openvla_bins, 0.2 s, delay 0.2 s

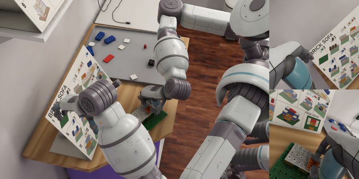R 68 87 1441, -3 64 77, -69 -57 45, 8, tips 25 36 134, 27 73 136, 9 55 83. L -193 112 1076, 0 66 75, 87 37 -32, 119, tips 21 14 152, 30 -130 154, 6 -130 154. Base. Camera 1183, 1 -66 -75

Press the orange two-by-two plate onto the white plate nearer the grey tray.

128 129 129 128 129 128 0 128 128 128 128 128 128 128 128 128 128 128 128 128 128 128 255 128 128 128 128 128 128 128 128 128 128 128 128
